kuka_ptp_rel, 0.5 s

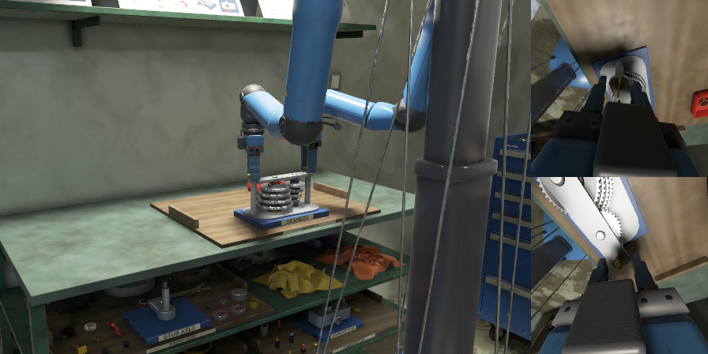R joints -19 8 95 0 -103 -50, 463 -83 156, 0 1 -100, 93 -36 0, 46. L joints -13 6 97 0 -104 76, 463 124 157, 0 0 -100, 89 -46 0, 46. Torso joints 833. Base. Camera -764 936 483, 80 -56 -22, -57 -82 1

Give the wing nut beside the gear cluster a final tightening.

R: PTP_REL {A1 -0.01, A2 0.00, A3 -0.12, A4 -0.05, A5 0.06, A6 -3.68}
R: GRIP(0.1)
L: PTP_REL {A1 0.00, A2 0.02, A3 -0.32, A4 -0.02, A5 0.20, A6 3.59}
L: GRIP(0.3)
